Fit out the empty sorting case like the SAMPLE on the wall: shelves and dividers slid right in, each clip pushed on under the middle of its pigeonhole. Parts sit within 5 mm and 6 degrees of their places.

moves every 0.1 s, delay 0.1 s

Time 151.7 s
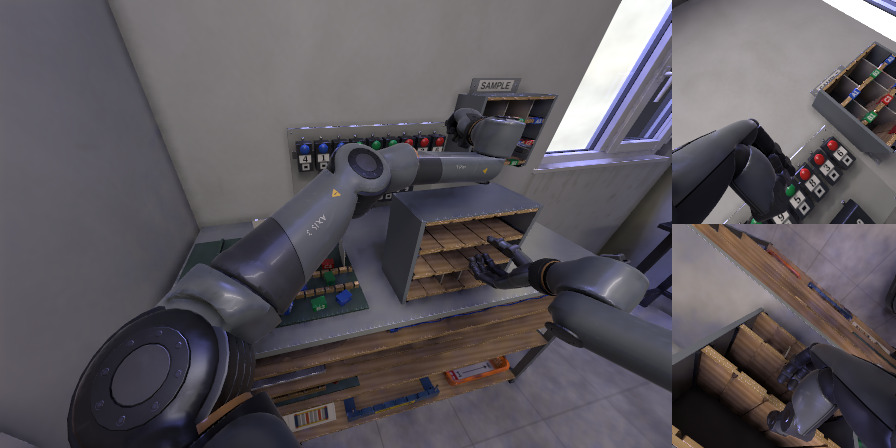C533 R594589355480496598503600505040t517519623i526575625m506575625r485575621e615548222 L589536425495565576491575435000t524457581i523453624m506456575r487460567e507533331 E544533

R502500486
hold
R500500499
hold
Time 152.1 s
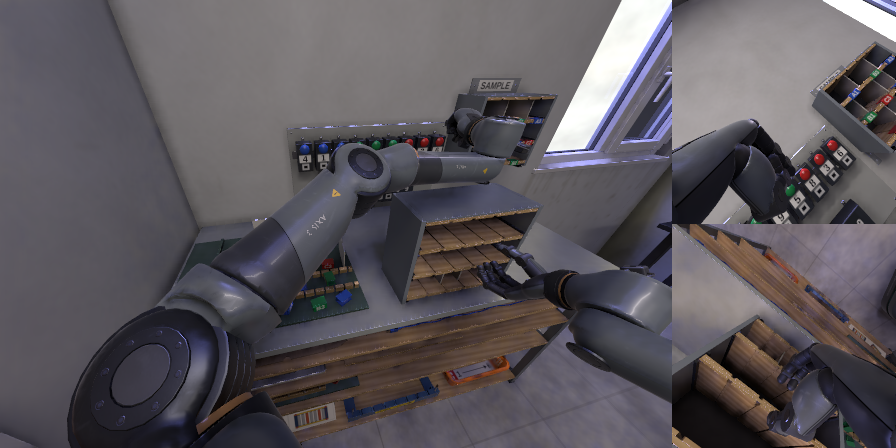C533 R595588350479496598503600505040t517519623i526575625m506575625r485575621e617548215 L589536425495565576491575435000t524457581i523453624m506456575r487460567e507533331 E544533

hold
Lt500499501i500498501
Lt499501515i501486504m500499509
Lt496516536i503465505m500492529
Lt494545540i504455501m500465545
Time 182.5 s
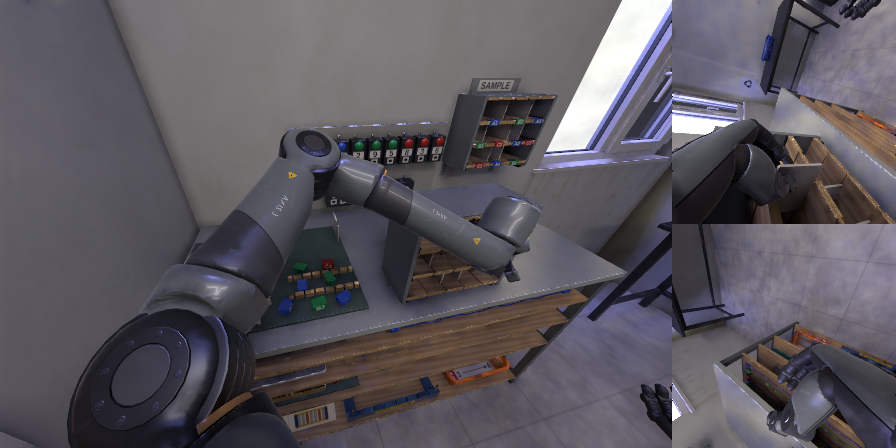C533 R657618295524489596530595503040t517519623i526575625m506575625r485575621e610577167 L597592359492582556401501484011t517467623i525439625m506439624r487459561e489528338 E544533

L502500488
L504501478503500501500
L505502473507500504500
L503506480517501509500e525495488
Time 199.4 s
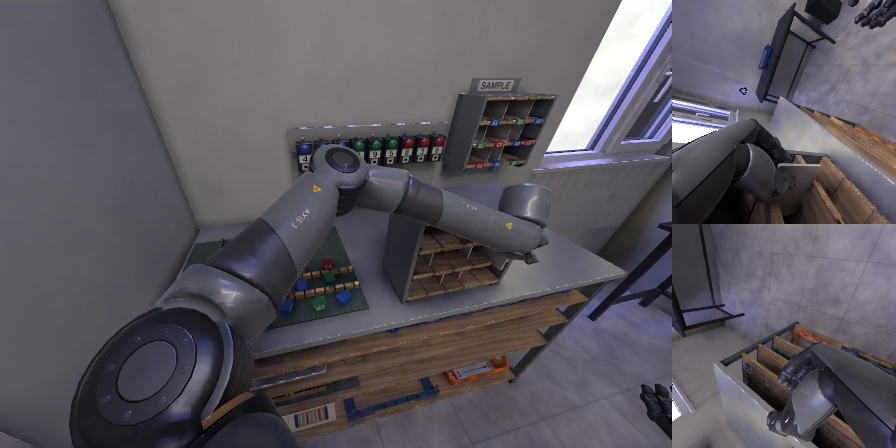C533 R657618295524489596530595503040t517519623i526575625m506575625r485575621e610577167 L611593363496587549400500491003t517464623i524444625m506446624r486457556e500534335 E544533

Lt500504500i500496500m500496500
Lt500503500m500495500r500501502
Li500497500m500495500r500501505
Li500498500r500501505
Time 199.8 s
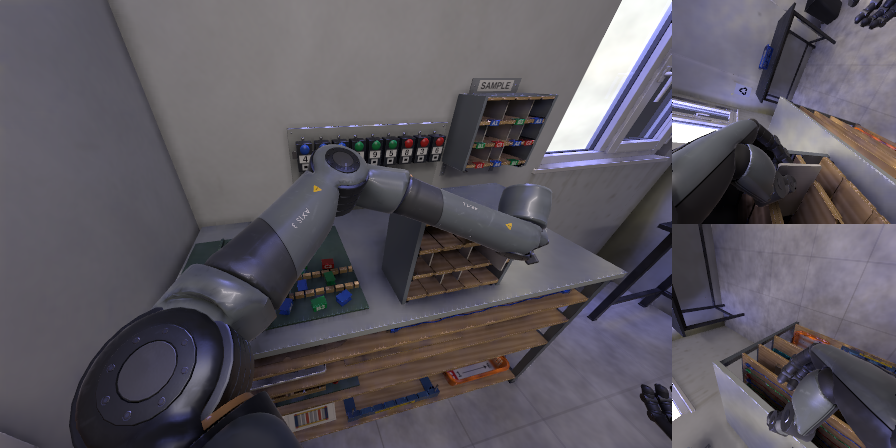C533 R657618295524489596530595503040t517519623i526575625m506575625r485575621e610577167 L611593363496587549400500491010t517467623i525440625m506441624r487458557e500534335 E544533

L500500499r500501505
L501500494r500501505
L503500488r500501505
L505500479501500501500t500501500
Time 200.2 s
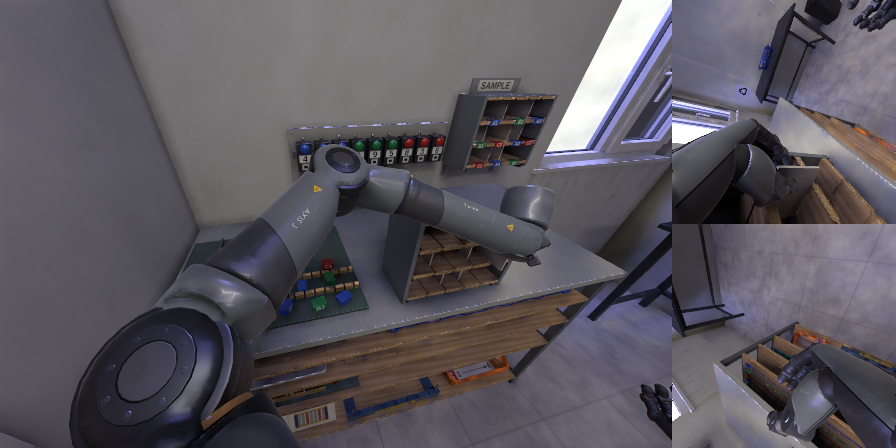C533 R657618295524489596530595503040t517519623i526575625m506575625r485575621e610577167 L612593360496587549400500491012t517467623i525439625m506439624r487460565e501534335 E544533

L506500474504500502500
L503503478514500506500
L499508488523500510500e521494485
L498510494527501512500
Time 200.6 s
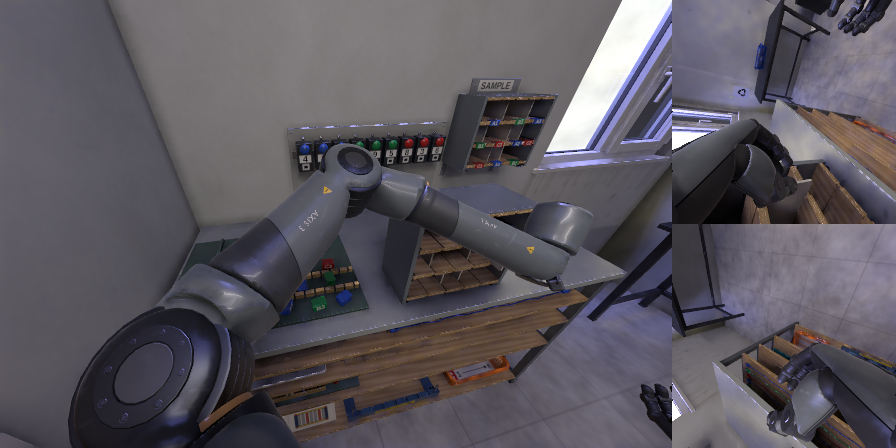C533 R657618295524489596530595503040t517519623i526575625m506575625r485575621e611577168 L613594353490579561401495491013t517468623i525439625m506439624r487460566e505533333 E544533

L497509495528501512500
L497509496529501512500
L496510497529501512500
L496510500527501512500e523507480
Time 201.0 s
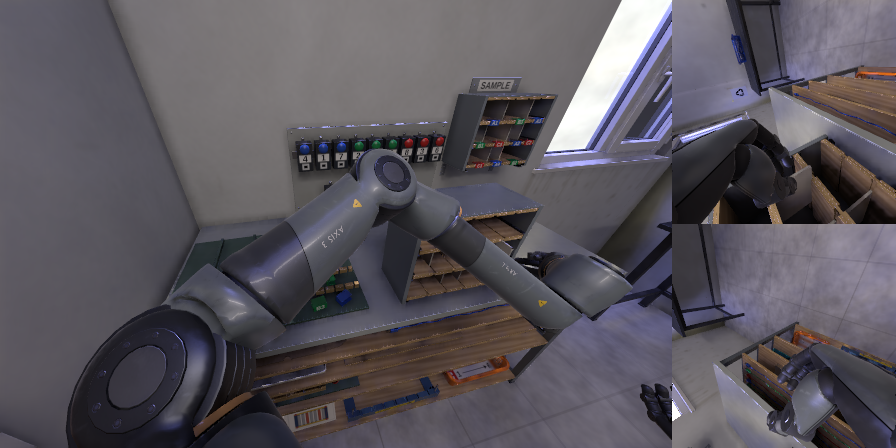C533 R657618295524489596530595503040t517519623i526575625m506575625r485575621e610577167 L612596352480543588403482487013t517468623i525439625m506439624r487460566e515533325 E544533

L495509505524500510500
L494505514514500506500
L493503523
L493499529501500500500
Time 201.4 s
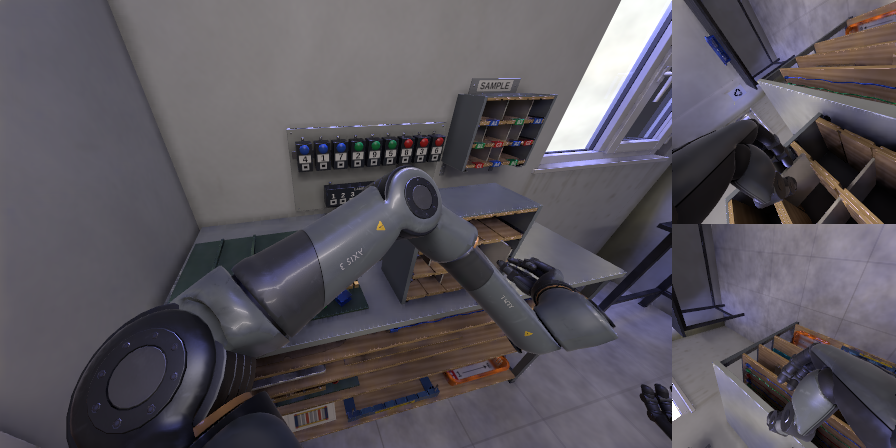C533 R657618295524489596530595503040t517519623i526575625m506575625r485575621e610577168 L609599356477514596405474481013t517468623i525439625m506439624r487460566e522537319 E544533

L493500528500500500500
L494500523
L496500517
L497500512e497498502
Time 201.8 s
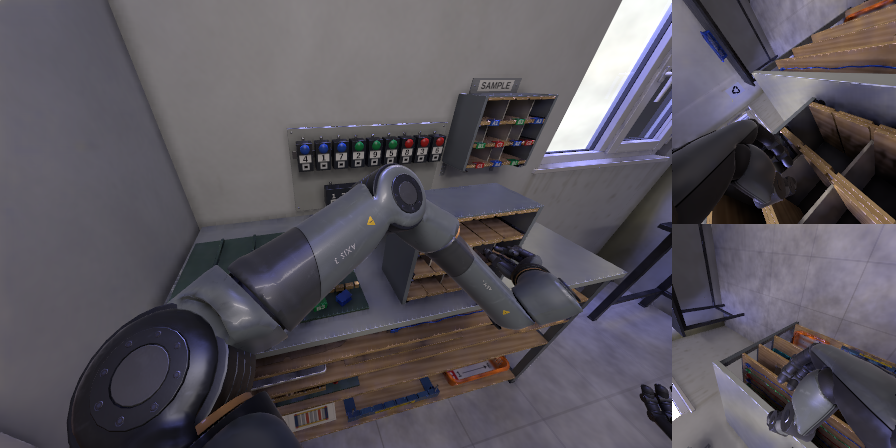C533 R657618295524489596530595503040t517519623i526575625m506575625r485575621e610577167 L607598367477514596405474481013t517468623i525439625m506439624r487460566e519537323 E544533

L498500507
hold
Lm500499501
Lm500498501
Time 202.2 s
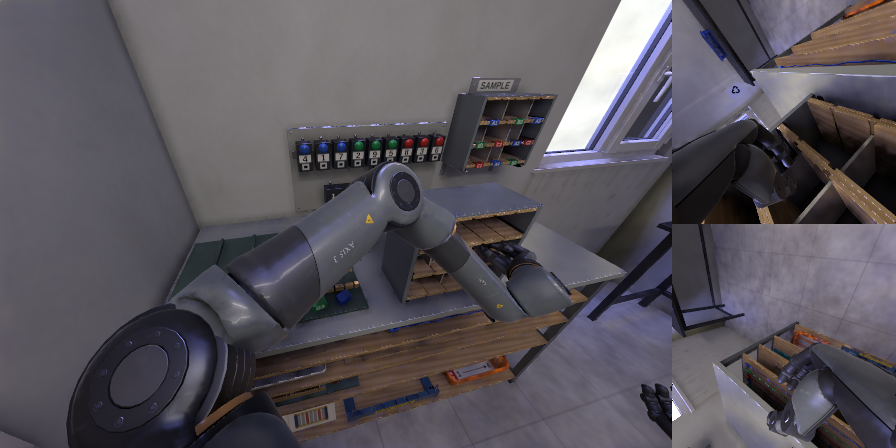C533 R657618295524489596530595503040t517519623i526575625m506575625r485575621e610577168 L606598370477514596405474481013t517468623i525439625m506440624r487460566e518537324 E544533

hold
hold
L500499497m500498502
L502499491
L505500481
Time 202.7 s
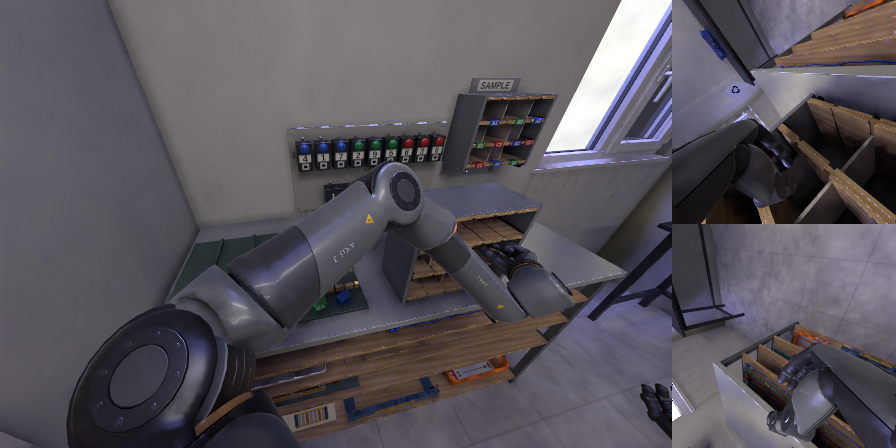C533 R657618295524489596530595503040t517519623i526575625m506575625r485575621e611577167 L607598368477514596405474481014t517468623i525439625m506437625r487460566e518536323 E544533

L506500473m500501499
L507500470
L507500470
L504500478e508497490
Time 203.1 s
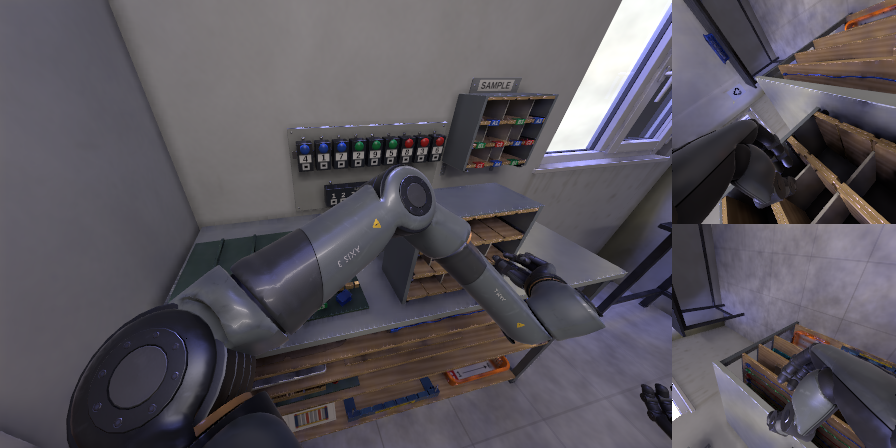C533 R657618295524489596530595503040t517519623i526575625m506575625r485575621e610577168 L609598357477514596405474481013t517468623i525439625m506438625r487460566e521537321 E544533

L503500486e507498492
L501500493
hold
hold
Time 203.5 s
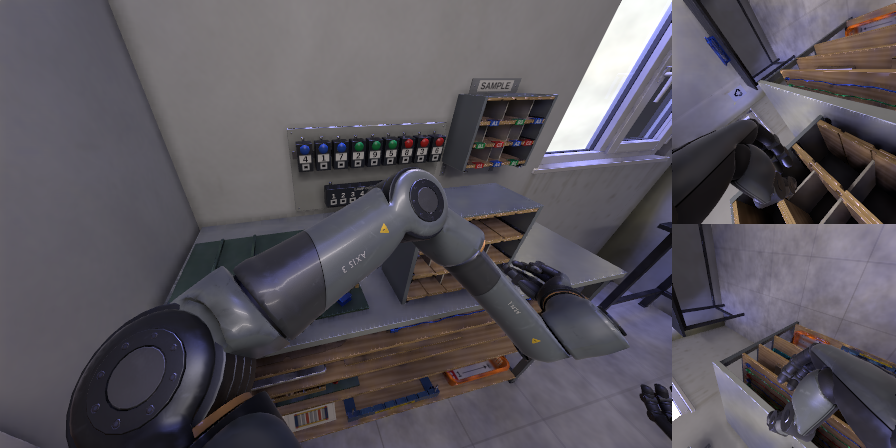C533 R657618295524489596530595503040t517519623i526575625m506575625r485575621e610577168 L610599352477514596405474481013t517468623i525439625m506438624r487460566e523537318 E544533

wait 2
L500499500
R500496500e499499499 L500495500e500496500
R500488500e499492499 L500488500e500489500
R499481500e500483499 L500481500e499482500
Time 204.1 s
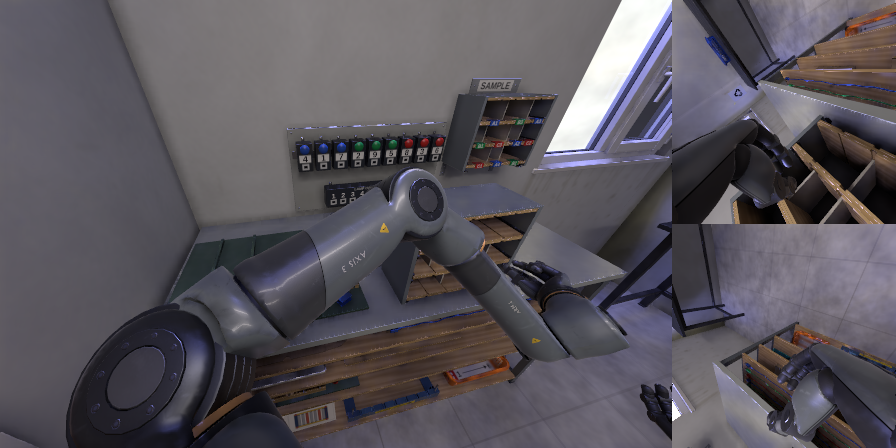C533 R657618295524489596530595503040t517519623i526575625m506575625r485575621e610576167 L610598352477514596405474481013t517468623i525439625m506438624r487460566e523535318 E544533

R499476500e501477499 L499476500e499479501
R499477500e501477500 L499477500e499479501
R499480500e500480500 L500481500e500480500
R500480500e500480500 L500481500e500480500
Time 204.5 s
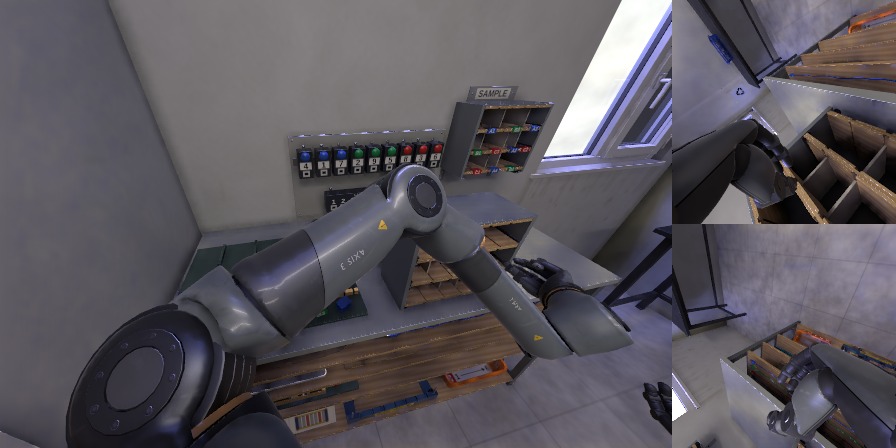C533 R657616295524489596531595503040t517519623i526575625m506575625r485575621e611576167 L610596352477514596405474481013t517468623i525439625m506438624r487460566e523535318 E544533

R500481500e500481500 L500481500e500480500
R500481500e500482500 L500481500e500481500
R499481500e500481500 L500481500e500481500
R499481500e500480500 L500481500e500481500
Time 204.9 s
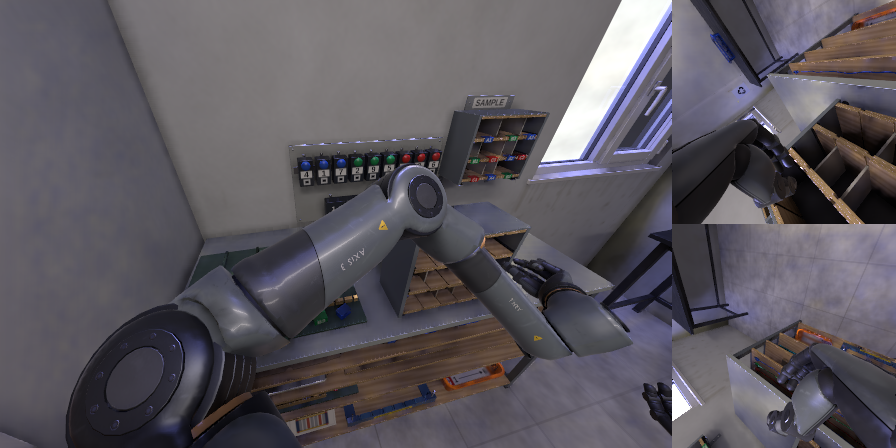C533 R657617295524489596531595503040t517519623i526575625m506575625r485575621e610576167 L610597352477514596405474481013t517468623i525439625m506438624r487460566e523536318 E544533

R500485500e499484501 L500485499e501483500
R500492500e498492501 L500492499e501489499
Re499498500 L500498500
hold
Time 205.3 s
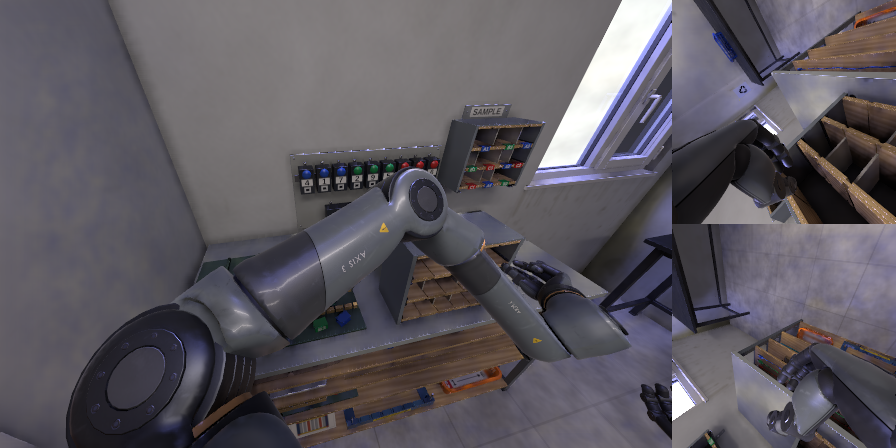C533 R657618295524489596531595503040t517519623i526575625m506575625r485575621e610578167 L610598352477514596405474481013t517468623i525439625m506438624r487460566e524537318 E544533

hold
hold
L490501497498505500500t500502500i500498500m500498500
L478504493495512501500t500503500i500496500m500496500
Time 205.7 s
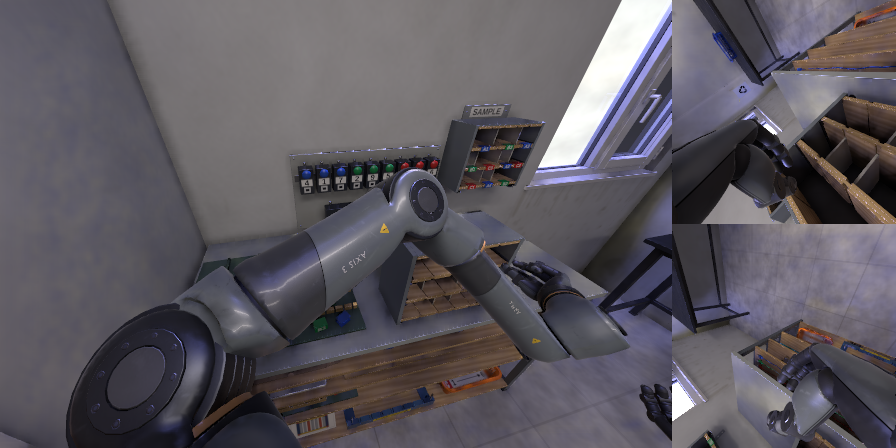C533 R657618295524489596530595503040t517519623i526575625m506575625r485575621e610578167 L610599352477514596405474481013t517468623i525439625m506438624r487460566e523537318 E544533

L462507489491520502500m500497500
L448510487487526503500i500498500e436471537
L439512486485529504500e421477537
L435513487485530504500e410488532
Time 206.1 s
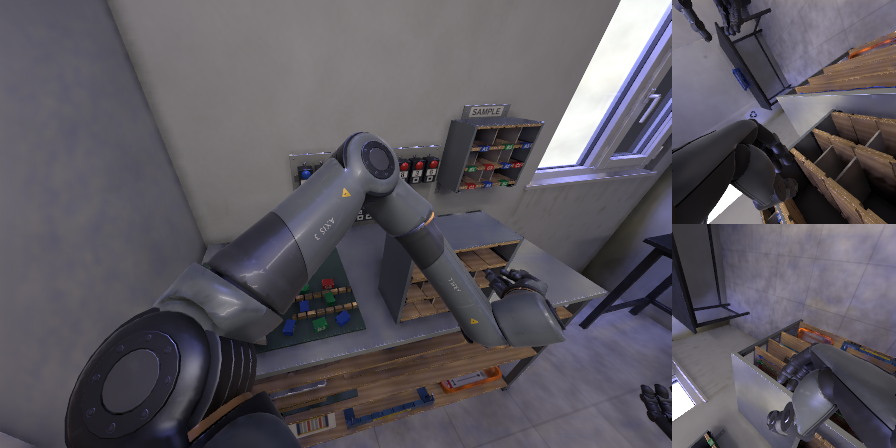C533 R657618295524489596530595504040t517519623i526575625m506575625r485575621e610578167 L596602348504526597405471511019t517471623i525435625m506435624r487460566e505527330 E544533

L435513490486530504500e402499522
L436513493487529505500
L435512496487528506500e396522497
R500499500 L436511499488525506500e404528485
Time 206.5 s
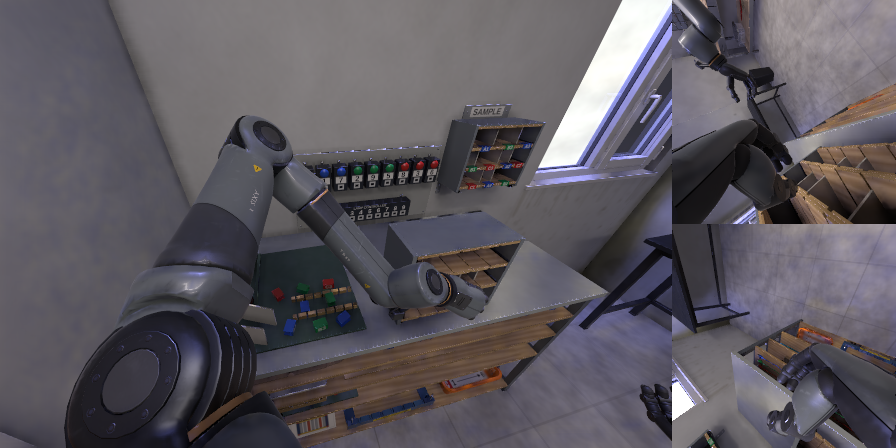C533 R657618295524489596530595503040t517519623i526575625m506575625r485575621e610577167 L567608341545548575426474562019t517471623i525435625m506435625r487460566e452528339 E544533

L442510502491522505500
L449509505493518505500
L451509508494517506500
L448507509494518506500
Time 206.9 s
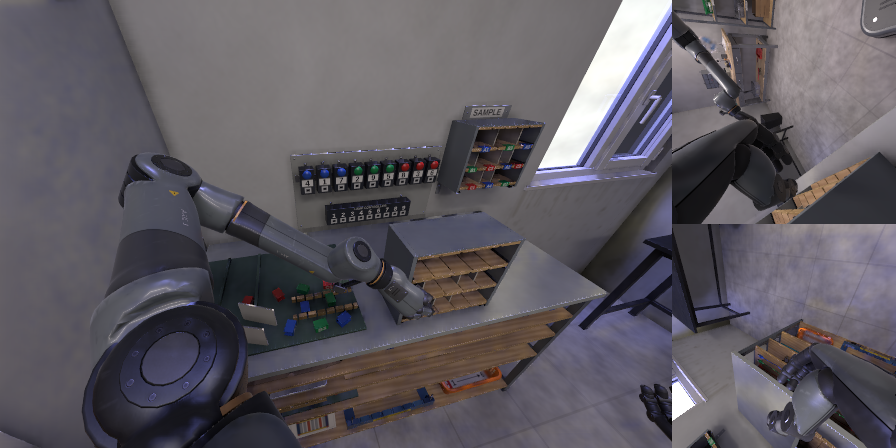C533 R657618295524489596531595503040t517519623i526575625m506575625r485575621e611578167 L547613341560559554448479582019t517471623i525435625m506435625r487460566e430537331 E544533

L441507511493520506500
L438507513494519506500
L437507515495518506500
L437508517495517507500
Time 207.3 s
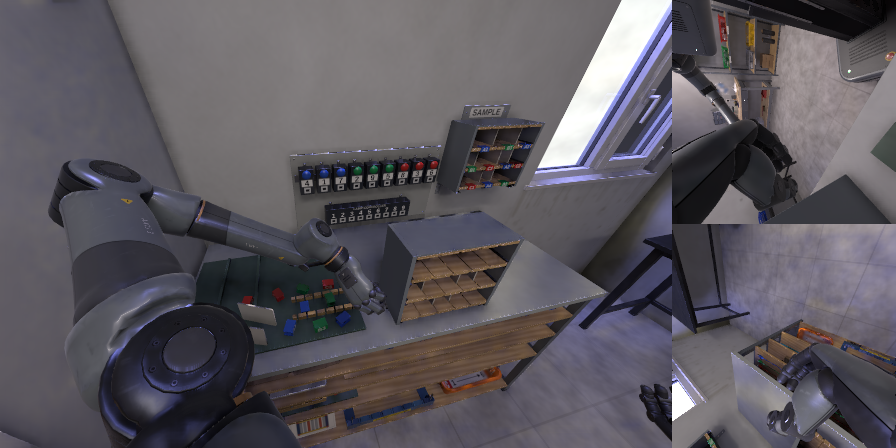C533 R657619295524489596530595503040t517519623i526575625m506575625r485575621e610578167 L522616344567568530475483595019t517471623i525435625m506435625r487460566e418535321 E544533

L438508517495516507500
L438508517496515507500
L439508516497514506500
L438509514497514506500
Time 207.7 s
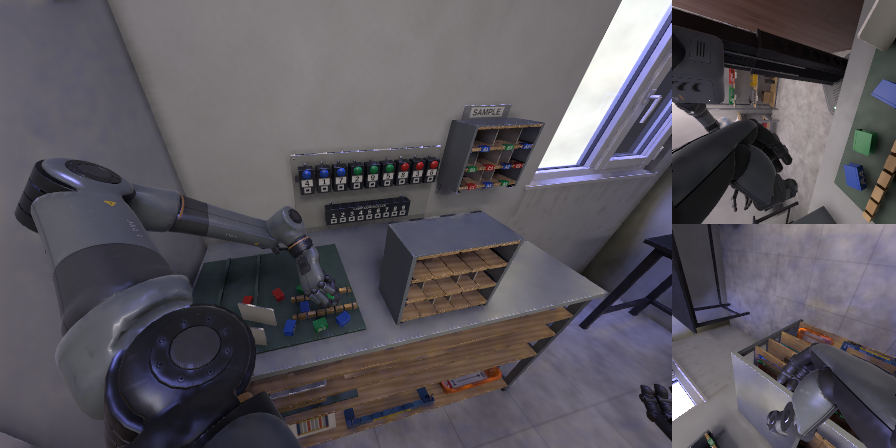C533 R657619295524489596530595503040t517519623i526575625m506575625r485575621e610578167 L495619350565575509500488599019t517471623i525435625m506435625r487460566e415534318 E544533

L438509513497513505500
L438510513498511505500
L438511511498509504500
L438512509498508504500
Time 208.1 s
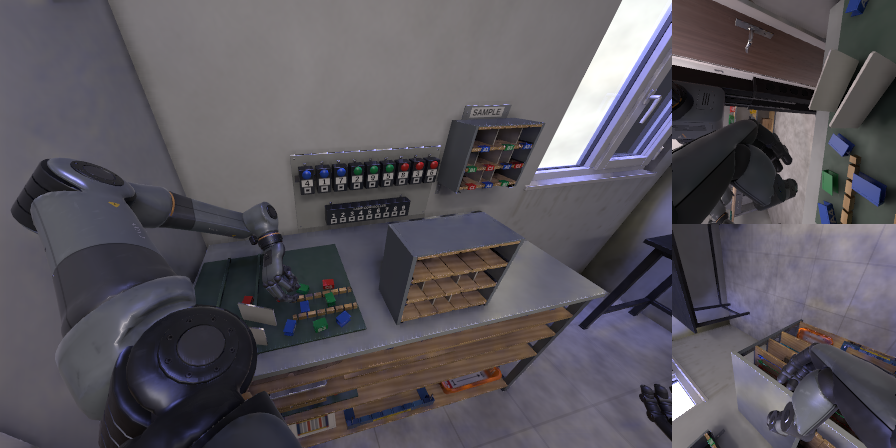C533 R657619295524489596530595503040t517519623i526575625m506575625r485575621e610578167 L468623356560579494519492598019t517471623i525435625m506435625r487460566e415534318 E544533

L438513508499506503500
L438515506500504502500
L442515504501502501500
L457511502
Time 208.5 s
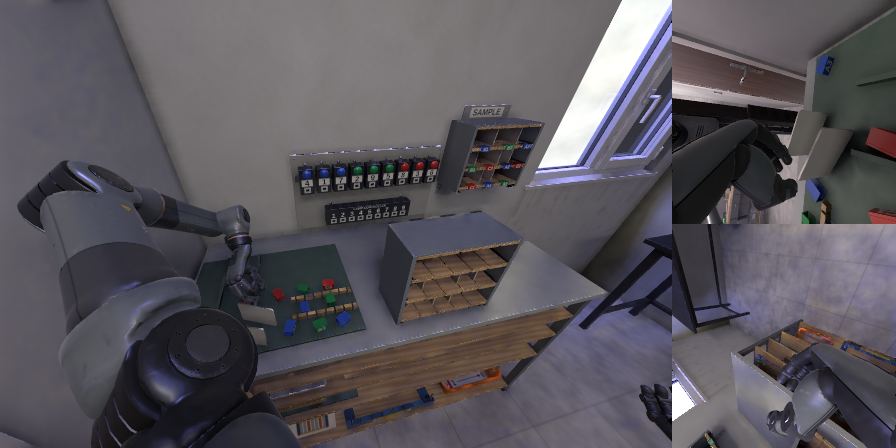C533 R657619295524489596530595503040t517519623i526575625m506575625r485575621e610578167 L441629359557581487528495596019t517471623i525435625m506435625r487460566e415535319 E544533

L472507501
L486503501
L497501500
hold
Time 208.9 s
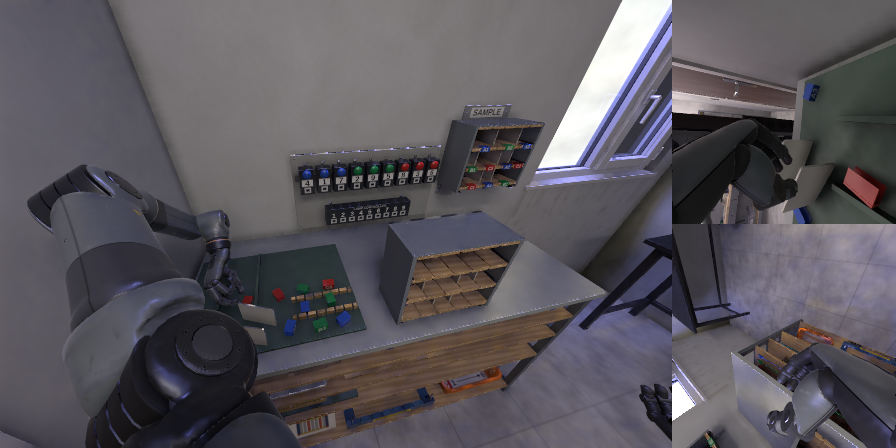C533 R657619295524489596531595503040t517519623i526575625m506575625r485575621e610578167 L428632360557581488529494596019t517471623i525435625m506435625r487460566e416537320 E544533

L500500500
L500501500
L500504499
L500508498
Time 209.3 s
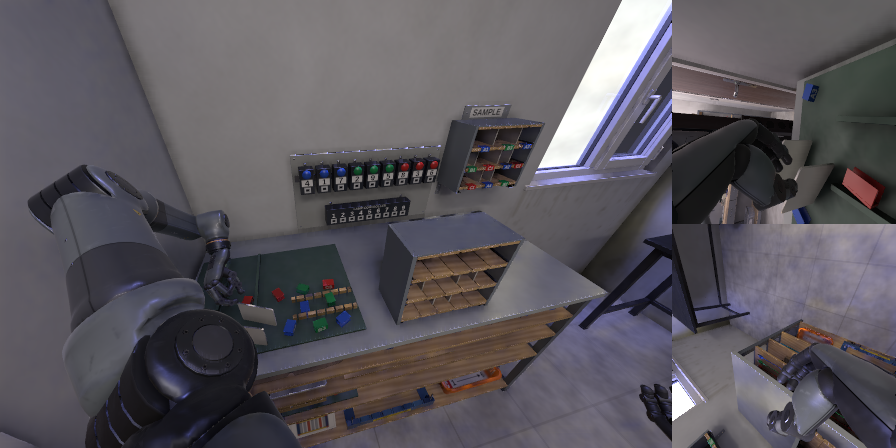C533 R657619295524489596530595503040t517519623i526575625m506575625r485575621e610578167 L428633359556582488529494596019t517471623i525435625m506435625r487460566e416537320 E544533

L502513497501499501500
L503517497
L504517498500500500500
L505516499
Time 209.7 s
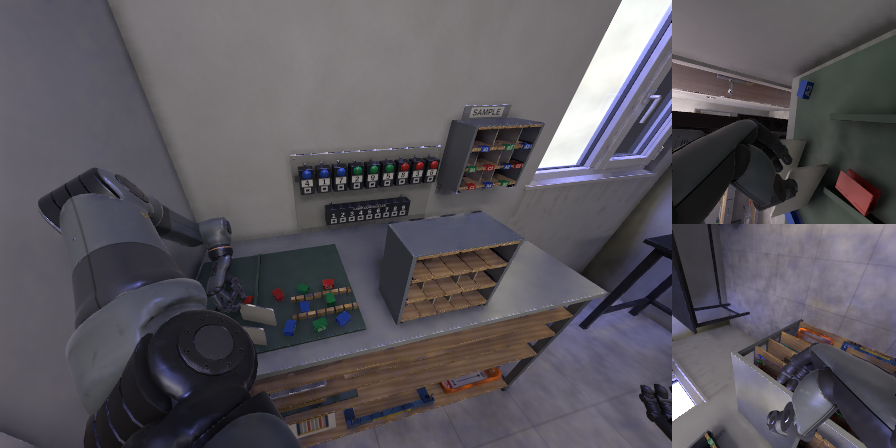C533 R657619295524489596530595503040t517519623i526575625m506575625r485575621e610578167 L429640358556582489528494596019t517471623i525435625m506435625r487460566e417540322 E544533

L505512499
L503508499
hold
L500501500
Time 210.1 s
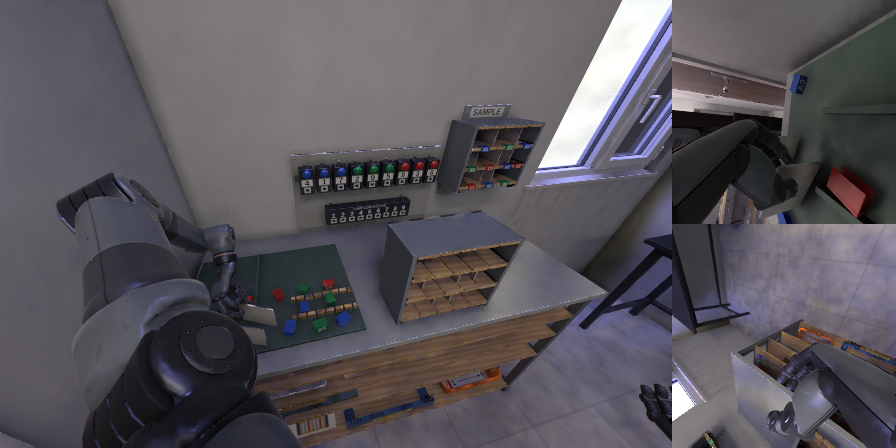C533 R657619295524489596530595503040t517519623i526575625m506575625r485575621e610578167 L430644358556582489528494596019t517471623i525435625m506435625r487460566e418541324 E544533

hold
Lt500496500i500505500m500505500
hold
Li500505500m500505500
Lt500497500i500505500m500505500
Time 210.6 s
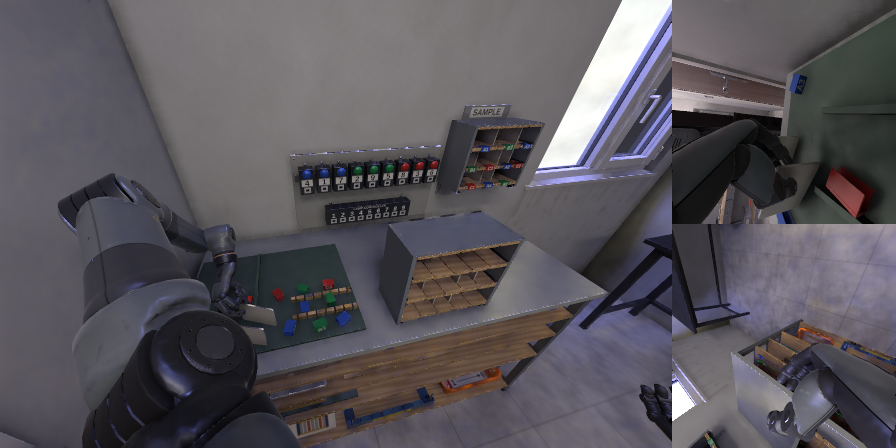C533 R657619295524489596530595503040t517519623i526575625m506575625r485575621e610578167 L430644358556582489528494596014t517468623i525438625m506439625r487460566e418541324 E544533

Lt500497500i500505500m500505500
Lt500497500i500505500m500505500
Lt500497500i499506500m500505500
Lt500497500m500505500
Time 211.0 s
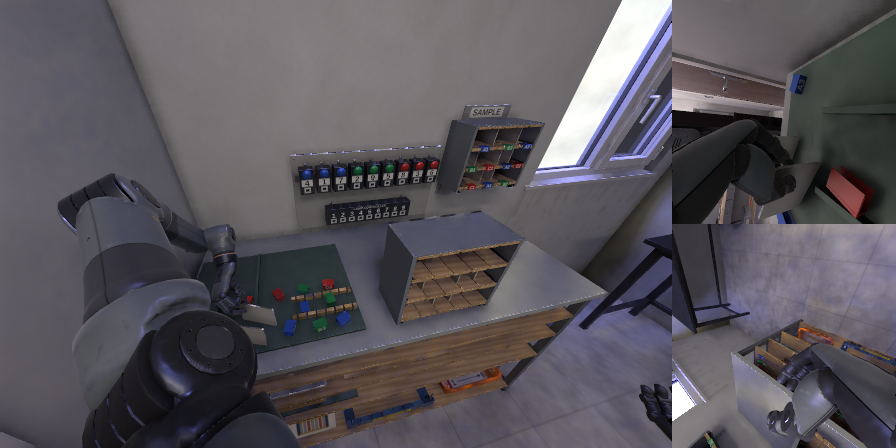C533 R657619295524489596530595503040t517519623i526575625m506575625r485575621e610578167 L430644358556582489528494596004t517465623i524444625m506445625r487460566e418541324 E544533

Lt500500501i500501499m500501499
Lt501493498i500504498m500502498r500500499
Lt502485495i499507497m500505497r500500497
Lt502480492i499509496m500508496
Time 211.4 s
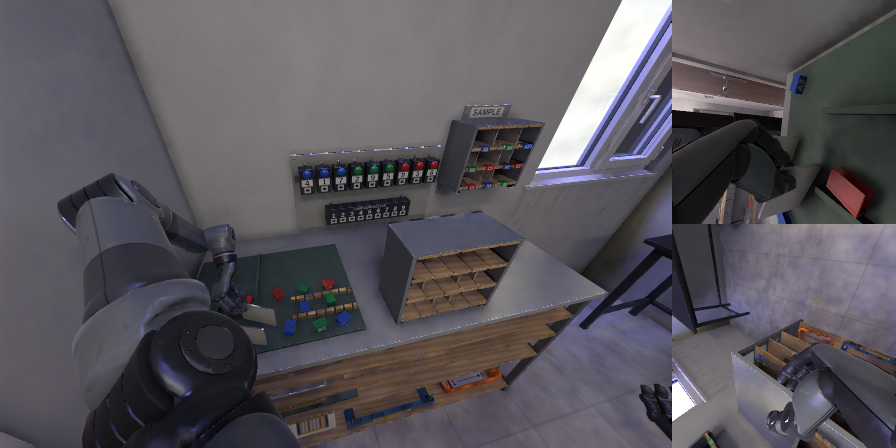C533 R657619295524489596530595503040t517519623i526575625m506575625r485575621e610578167 L430644358556582489528494596002t517465624i524446625m506447624r487460566e418541324 E544533

Lt502482493i499509496r500500497
Lt502482493i499511496m500509496r500500497
Lr500500497
Lr500500497
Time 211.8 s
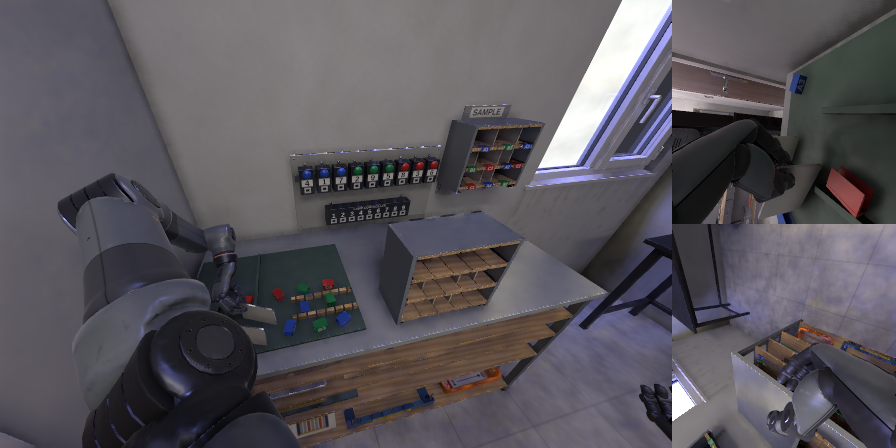C533 R657619295524489596530595503040t517519623i526575625m506575625r485575621e610578167 L430644358556582489528494596000t517462623i524446624m506447624r487460563e418541324 E544533

Lr500500497
L500495500
L500487500i499510496r500499498
L506477497499498500500
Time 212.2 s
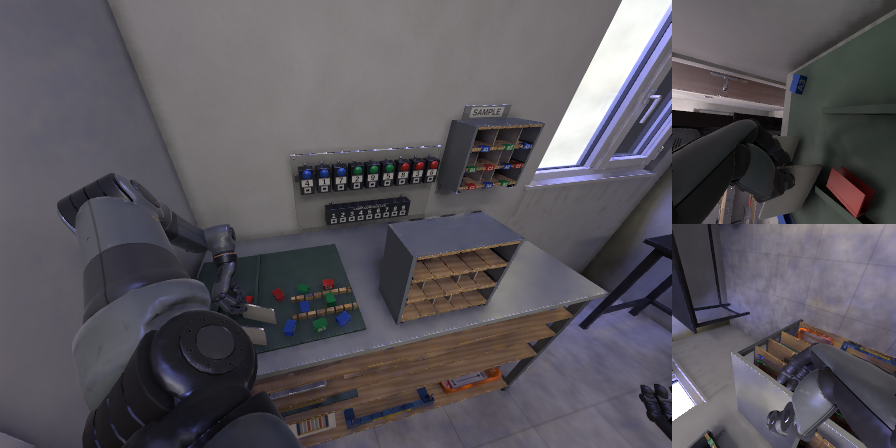C533 R657619295524489596530595503040t517519623i526575625m506575625r485575621e610578167 L430643358556582489528494596000t517462623i524447625m506448624r487460559e418541323 E544533

L515468493498495499500
L530470487496490499500r500499499
L545482480493486498500
L555490477492483497500
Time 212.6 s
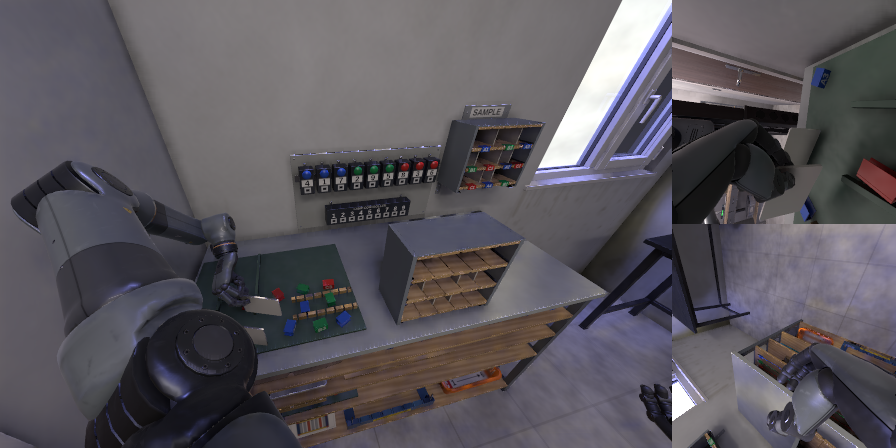C533 R657618295524489596531595503040t517519623i526575625m506575625r485575621e610578167 L437632355557581491520497598000t517462623i524447625m506448624r487459558e414534317 E544533

L558493477491481497500
L558494477492481497500
L558495477492482497500
L559496479493483497500
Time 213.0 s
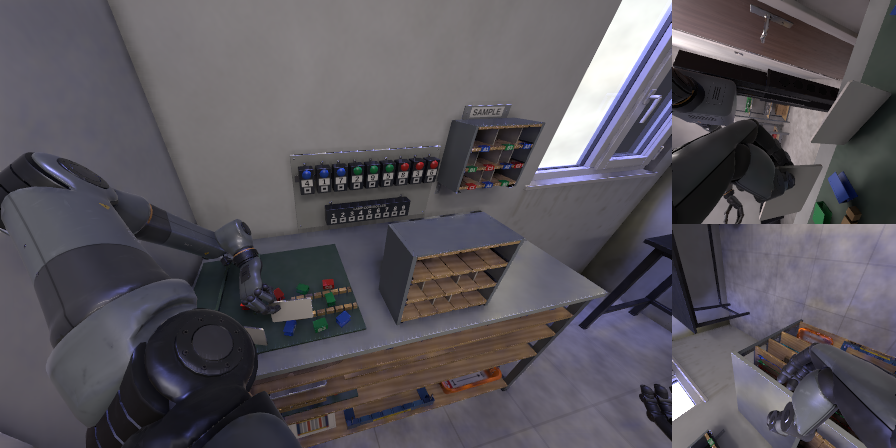C533 R657619295524489596530595503040t517519623i526575625m506575625r485575621e610578167 L462628345562579497494508599000t517462623i524447625m506448624r487458557e412531313 E544533

L560498481494483498500e498503499
L561500483496484499500
L562501485497485499500
L562503487497486500500
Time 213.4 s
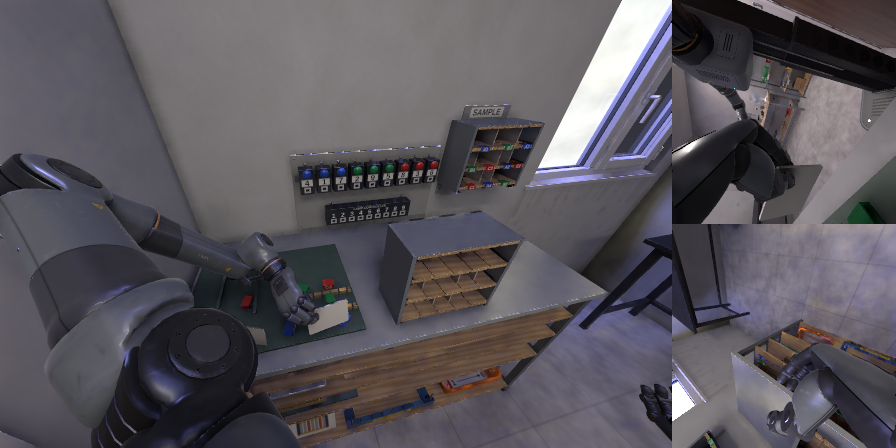C533 R657619295524489596530595503040t517519623i526575625m506575625r485575621e610578167 L488627337563578506470517594000t517462623i524447625m506448624r487458557e412531313 E544533

L562505490498487501500
L562506492499487501500
L563506492500487502500
L563502493501486503500
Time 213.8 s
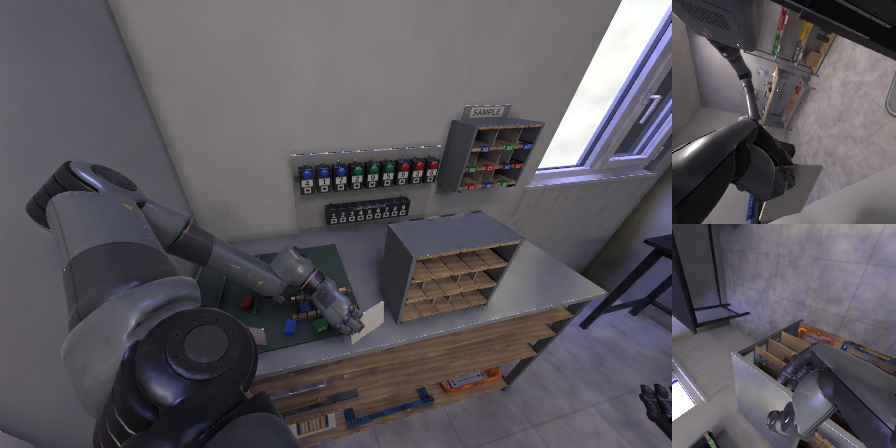C533 R657619295524489596530595503040t517519623i526575625m506575625r485575621e610578167 L515628333559579515451520585000t517462623i524447625m506448624r487458557e417536321 E544533

L564498493501484503500
L557494493501484503500
L545492493500485503500
L537490494500486503500
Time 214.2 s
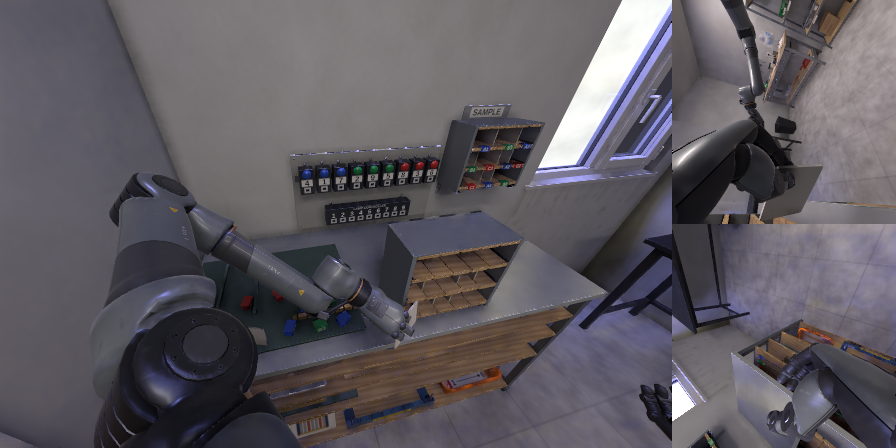C533 R657619295524489596530595503040t517519623i526575625m506575625r485575621e610578167 L541628330551582527433517572000t517462623i524447625m506448624r487458557e428545332 E544533

L537486496501484503500
L546478495501478504500
L554470494501472504500
L554463493501469505500
